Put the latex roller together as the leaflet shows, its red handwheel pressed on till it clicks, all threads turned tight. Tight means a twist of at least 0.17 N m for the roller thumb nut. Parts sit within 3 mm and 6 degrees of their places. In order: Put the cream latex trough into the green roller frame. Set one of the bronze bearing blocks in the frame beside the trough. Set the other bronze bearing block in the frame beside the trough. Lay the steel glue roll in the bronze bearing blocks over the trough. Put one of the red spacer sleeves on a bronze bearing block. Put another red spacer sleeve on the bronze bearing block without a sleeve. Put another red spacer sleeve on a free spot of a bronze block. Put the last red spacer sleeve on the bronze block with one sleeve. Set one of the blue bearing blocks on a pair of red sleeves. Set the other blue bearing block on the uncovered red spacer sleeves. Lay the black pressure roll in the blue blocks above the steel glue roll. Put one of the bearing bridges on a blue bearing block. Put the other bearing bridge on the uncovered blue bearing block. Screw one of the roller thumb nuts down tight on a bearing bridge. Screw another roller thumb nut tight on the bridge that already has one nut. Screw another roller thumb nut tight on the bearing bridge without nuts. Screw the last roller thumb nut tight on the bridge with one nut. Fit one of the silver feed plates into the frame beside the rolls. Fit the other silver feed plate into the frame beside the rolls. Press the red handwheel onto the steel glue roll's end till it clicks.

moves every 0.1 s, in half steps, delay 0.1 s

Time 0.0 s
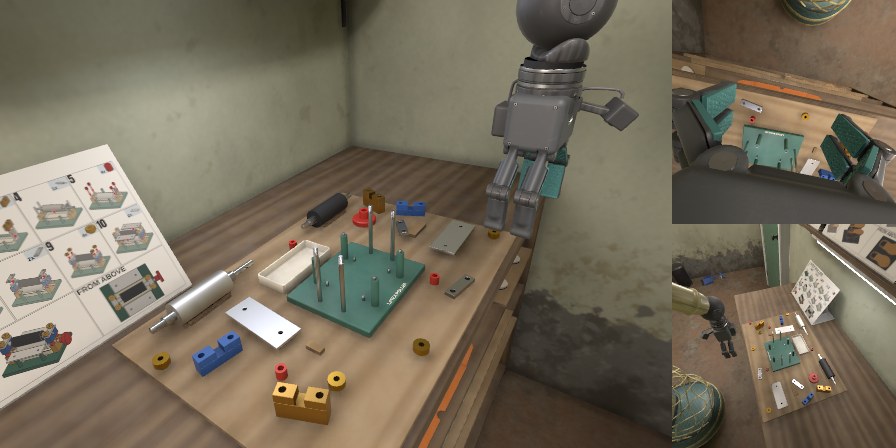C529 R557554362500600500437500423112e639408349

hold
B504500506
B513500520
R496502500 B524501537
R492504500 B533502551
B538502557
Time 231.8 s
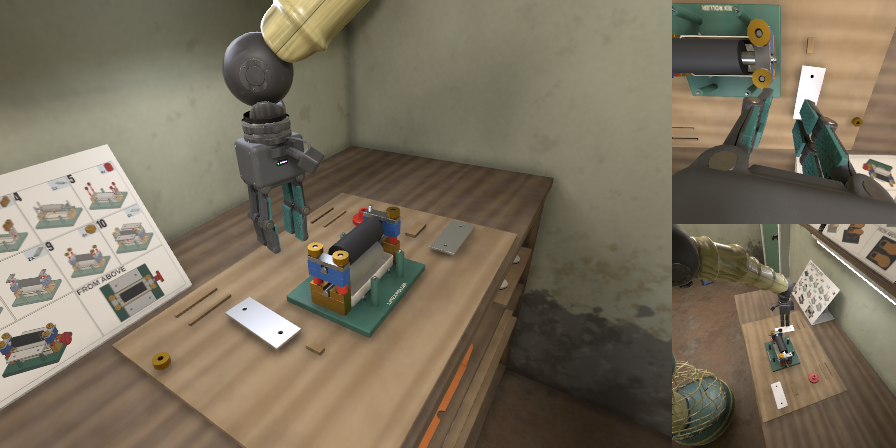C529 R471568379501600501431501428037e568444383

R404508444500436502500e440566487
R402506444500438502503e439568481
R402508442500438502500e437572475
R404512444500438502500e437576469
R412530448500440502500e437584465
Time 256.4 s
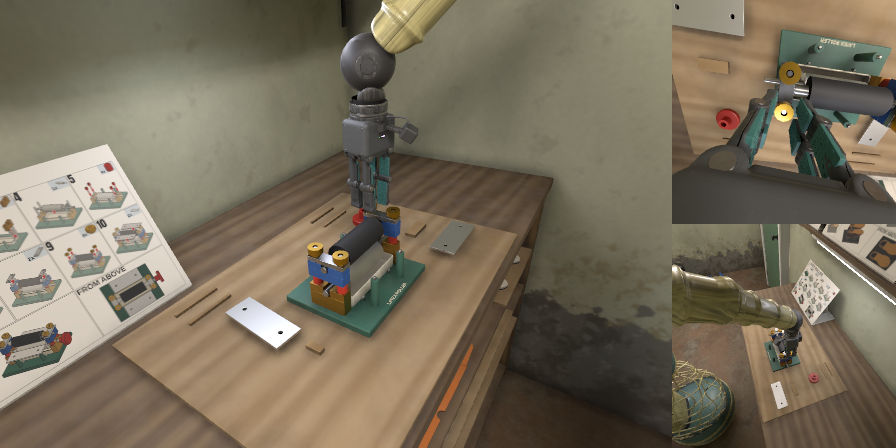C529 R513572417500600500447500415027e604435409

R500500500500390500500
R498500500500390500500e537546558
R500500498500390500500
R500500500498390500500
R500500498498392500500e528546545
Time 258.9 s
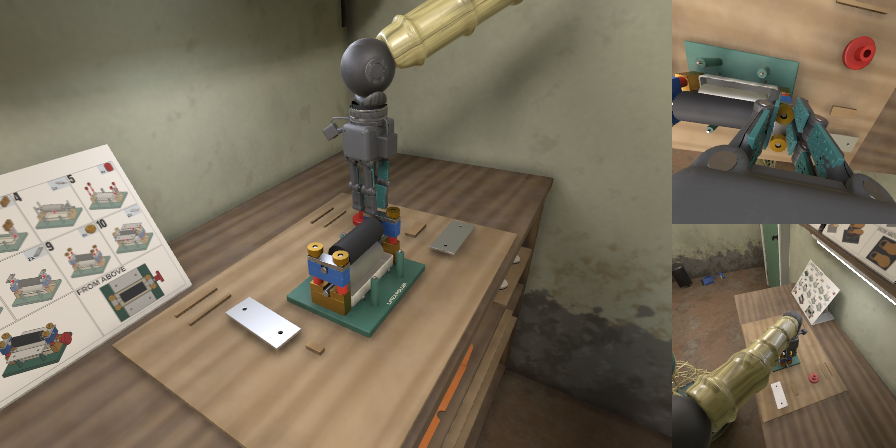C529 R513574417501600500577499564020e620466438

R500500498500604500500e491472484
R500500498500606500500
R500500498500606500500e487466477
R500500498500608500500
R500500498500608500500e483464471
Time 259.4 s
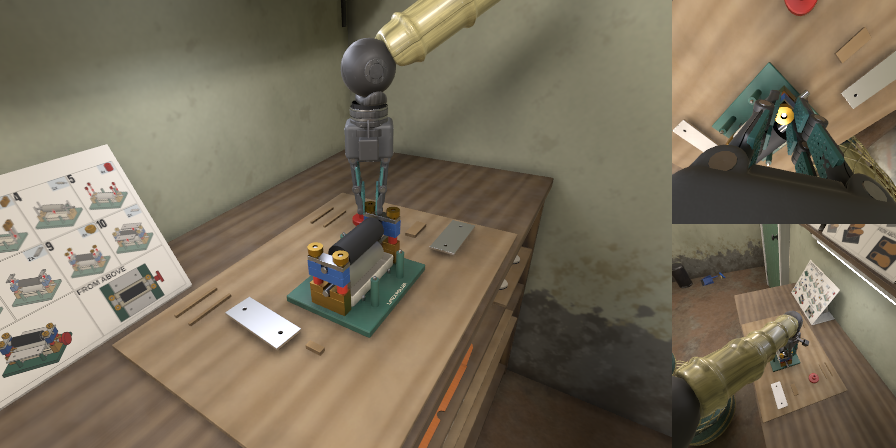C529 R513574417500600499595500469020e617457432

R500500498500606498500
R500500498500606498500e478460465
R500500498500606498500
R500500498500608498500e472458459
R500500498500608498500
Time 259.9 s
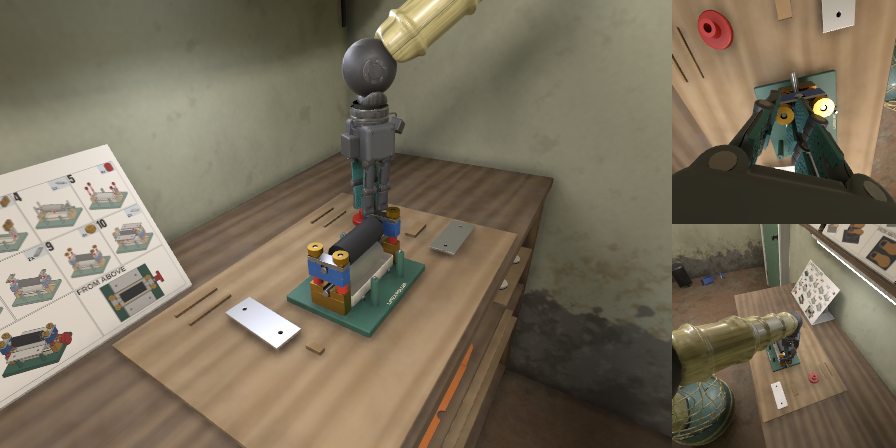C529 R513574417500600499524499403020e611446422

R500500498500606498500e466458450
R500500498500606498500
R500500498500608498500e461460440
R500500498500608498500
R500500498500606498500e457466436
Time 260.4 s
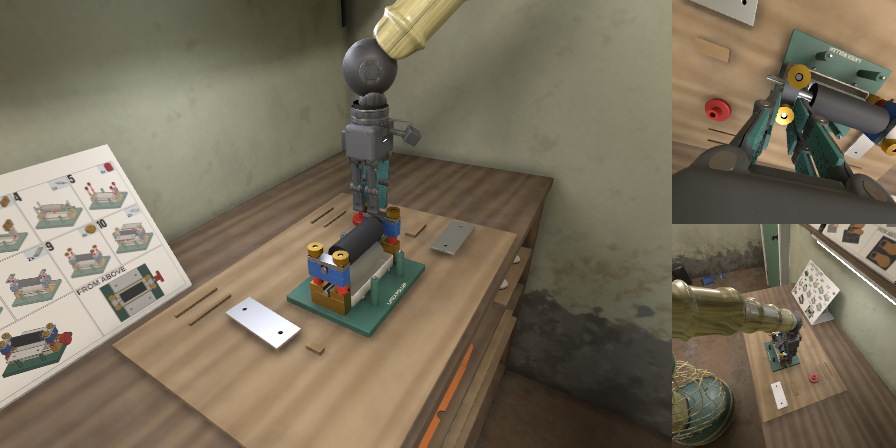C529 R513574417499600499430499429020e602435407

R500500498500606498500
R500500498500606498500e453472432
R500500498500606498500
R500500500500606496500e451482430
R500500500500594496500
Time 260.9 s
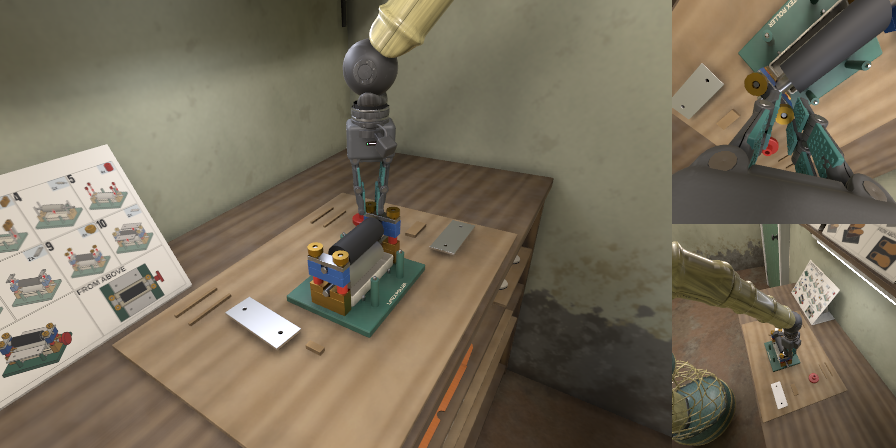C529 R513574417500600499402500521020e590428389

R500500500502554498500
R500500498502518500500
hold
hold
R500500500500548500500
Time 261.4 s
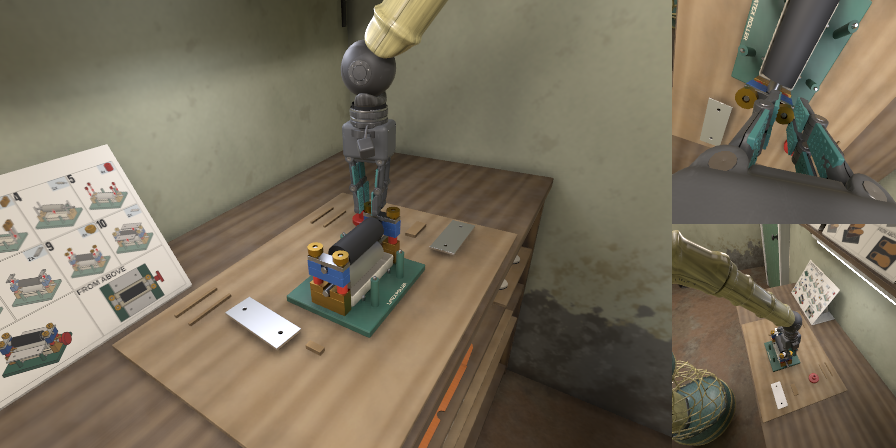C529 R513574417500600500410500543020e587427384

R500500500500586500500e466494448
R500500498500566500500
hold
hold
hold
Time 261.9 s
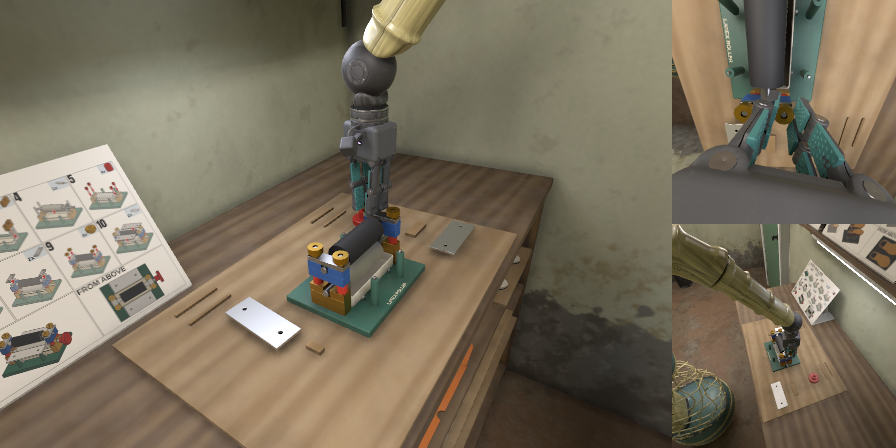C529 R513574417500600499435500576021e582426377

R500500500500548498500
R500500500500586498500
R500500498502566498500
hold
R502500500500510500500
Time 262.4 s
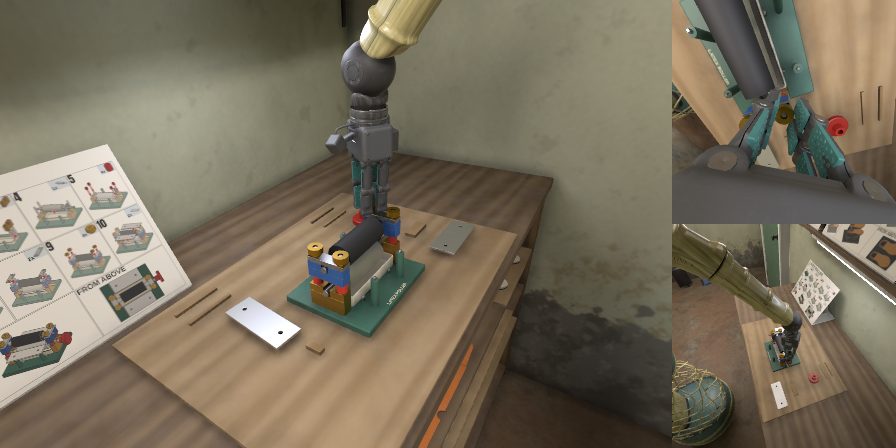C529 R513574417501600500470500595021e577426368

hold
R500500500500508500500
R500500500500546500500e483504475
R500500500500580500500
R500500500500560498500
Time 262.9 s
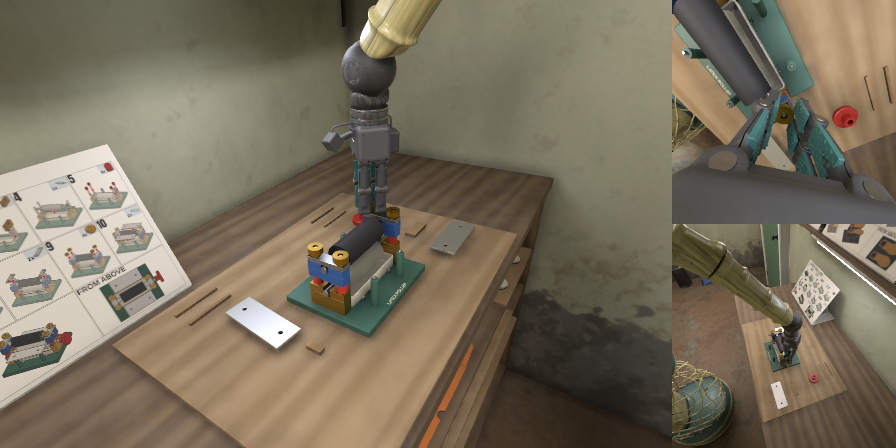C529 R513574417500600499503501600020e573427363

R500500500502524498500
hold
hold
R502500500500502500511
hold
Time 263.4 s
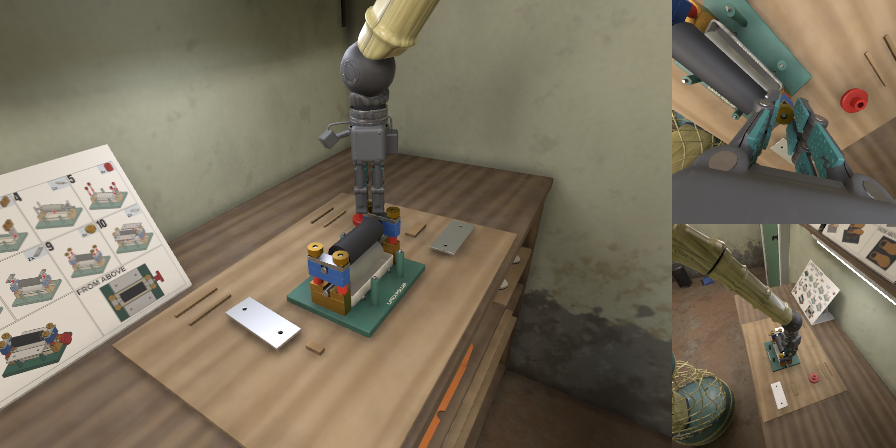C529 R513574417501600500513500599022e572428360

hold
hold
hold
hold
hold
R498480498500496500500
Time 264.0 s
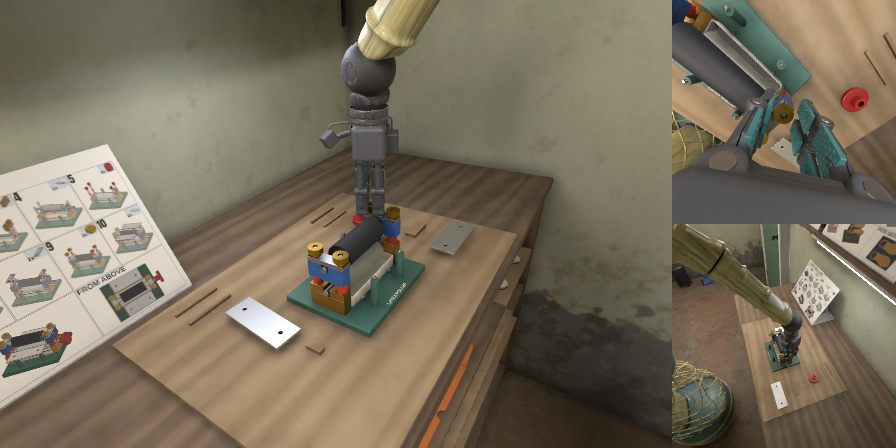C529 R513574417501600500514500599031e571428360

R492462492500490500505
R477466479500468500500e518484499
R462482464500444500509e513492513
R452496460500430500500e507500516
R450500456500424500504e503504520
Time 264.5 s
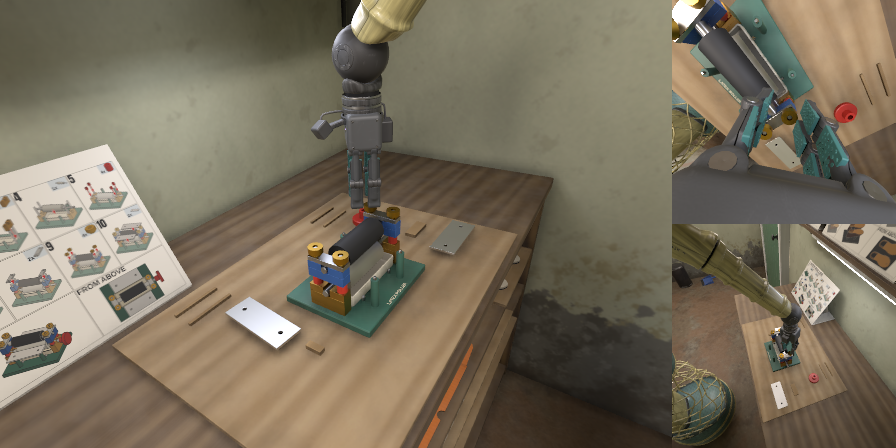C529 R507568412501600500483500599040e575425361

R450502452500424500500e501508522
R450500454500424502504
R450502454500424500500
R448500456500424500504
R448500454498424500500
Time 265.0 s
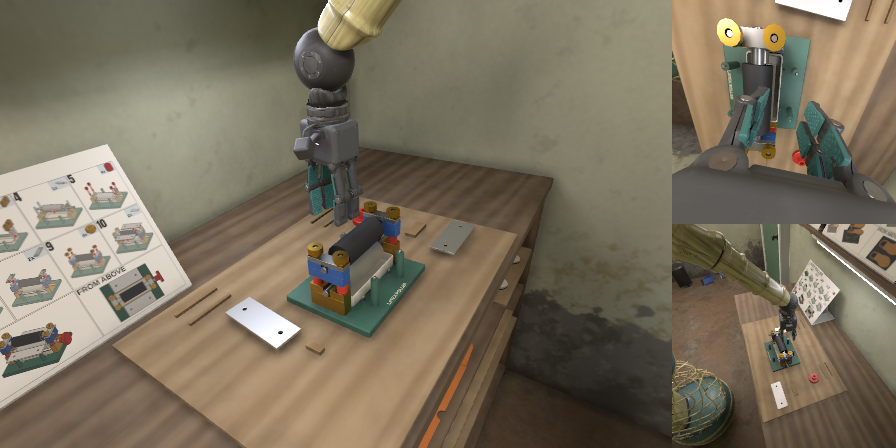C529 R494568399501600501421500562052e574428366

R450502456498424500503e495520534
R450502456500424502500e493524534
R450500456500424502504
R450502452500426500500
R448502454500426500504
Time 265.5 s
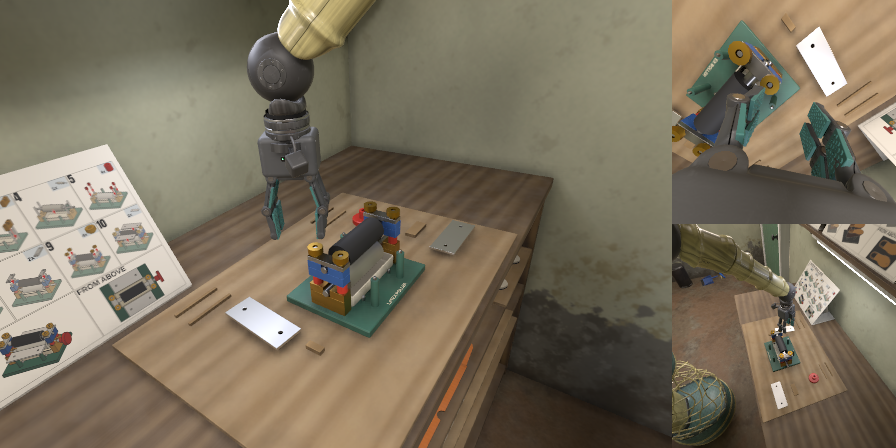C529 R480569387501600501400501493060e570434372

R450508456498424500500
R452518456498426502503e479542529
R456542458500432502500e469552525
R462566464500442502500
R477586479500466500500
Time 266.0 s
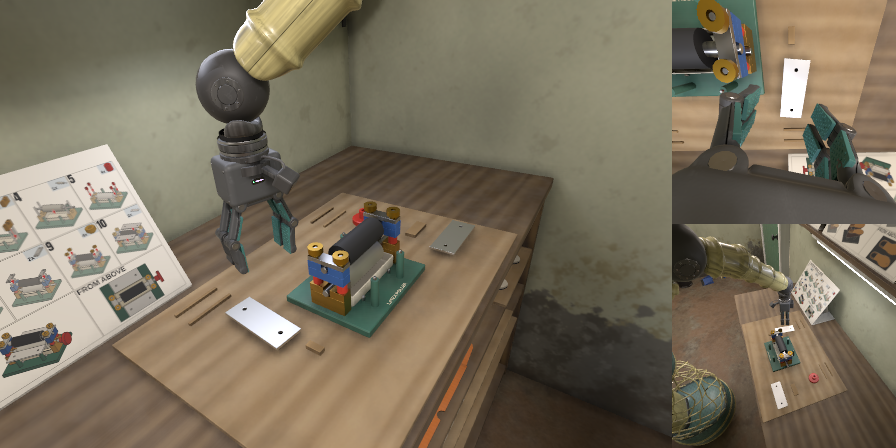C529 R467575375500600501427501431068e562447378

R490590492500488500500
R500572500
R502546500
R502526500
R500514500
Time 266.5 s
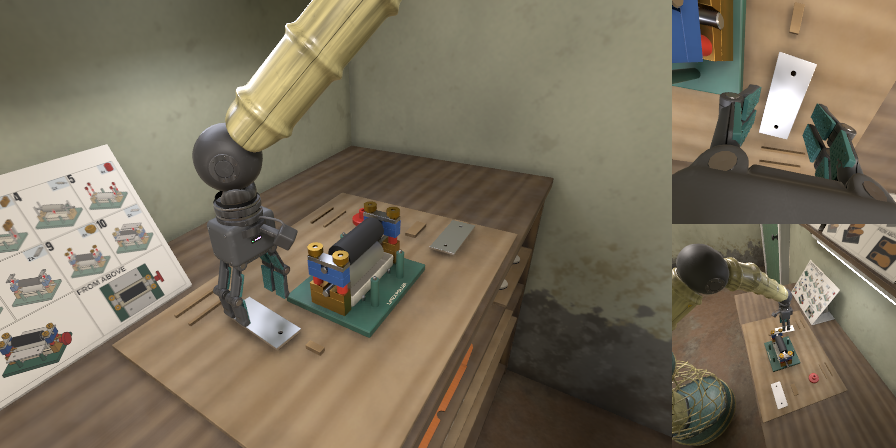C529 R465594373501600500435501424068e555457378

R500506500
hold
hold
R502512500e500510510
R502526500e496518510
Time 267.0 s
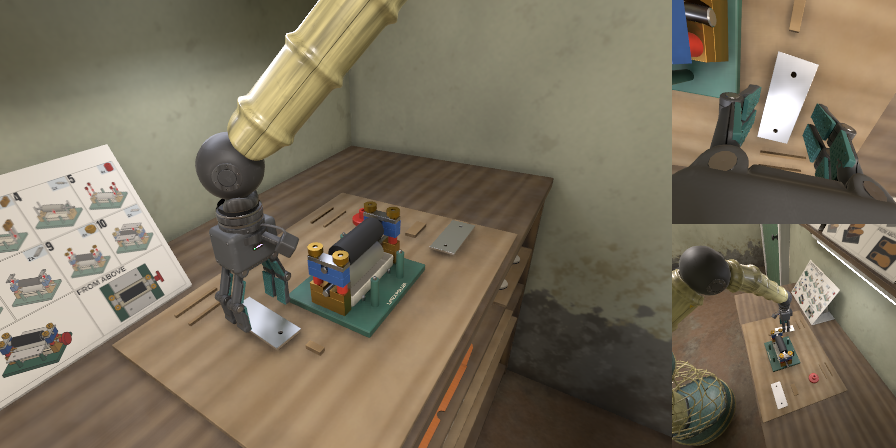C529 R465595373500600501435501424068e555458379

R500530500e492518504
R500522498e492514502
R500516498e494510500
R500510500e496506500
R500504500e500502500
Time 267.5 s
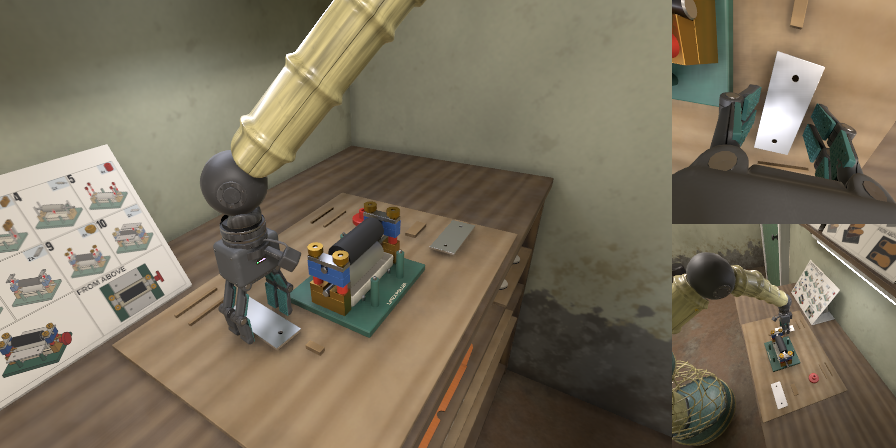C529 R465602373500600500435501424068e553462379

Re502498500
R500498498498500502474
hold
R500500500500500500500
hold
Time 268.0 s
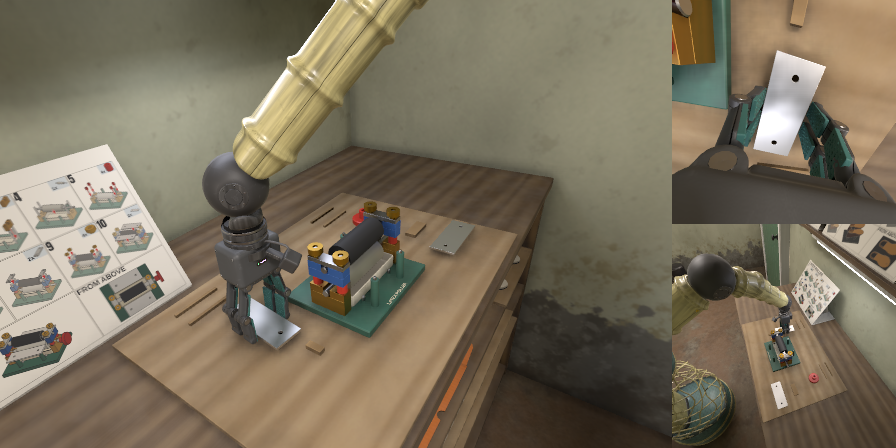C529 R465602373500600500434499424051e553462380

hold
hold
hold
R502480500
R502454500
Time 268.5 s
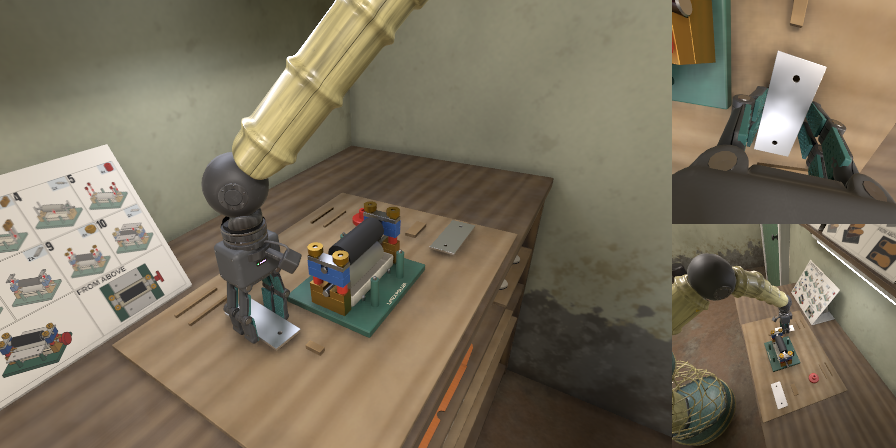C529 R465601373500600500434500424051e554461380

R500424500
R502404498
R508394498500494498500
R518398501502486498500e548442506
R546416508506464500500
